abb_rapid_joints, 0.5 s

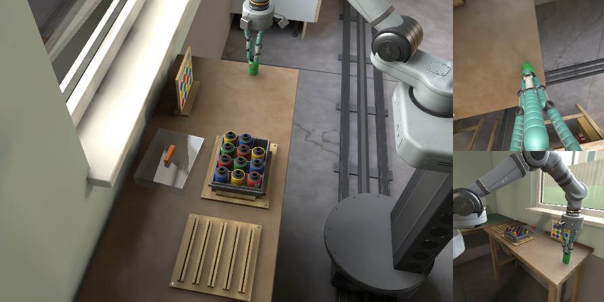R joints 30 -4 48 83 -15 56 -71, 589 -272 77, 1 0 -100, 50 -87 1, 17. Torso joints 740. Base. Camera 473 953 1046, 11 -63 -77, -98 -18 1
MoveAbsJ [30.5,-4.4,48.5,83.2,-14.9,55.7,-70.7], vmax, fine, tool0;
g_MoveTo 17.5;
Set_torso [740.1];
Set_base [0.0,0.0,0.0];

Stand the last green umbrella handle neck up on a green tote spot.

MoveAbsJ [30.1,-4.8,39.9,80.2,-19.3,69.8,-74.3], vmax, fine, tool0;
g_MoveTo 9.5;
Set_base [0.0,0.1,0.0];
